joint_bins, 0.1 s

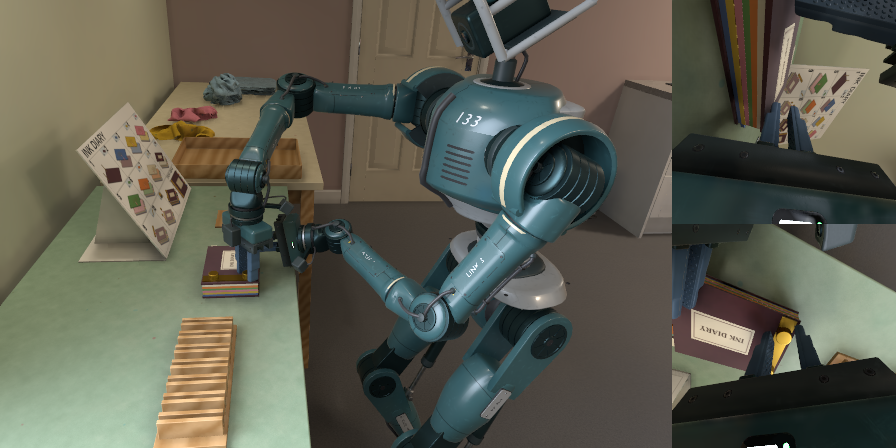R joints 93 20 -110 85 -87 71 -143, 492 -70 55, 2 -1 -100, -46 89 -2, 29. L joints 24 -7 -69 83 -48 -51 -20, 473 -188 55, 90 -39 -20, 19 -8 98, 11. Torso joints 396. Base. Camera 572 801 604, -26 -86 -45, -96 26 5

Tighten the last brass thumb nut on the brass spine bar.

128 128 128 128 128 128 128 67 128 128 128 128 128 128 128 29 128 128 128 128
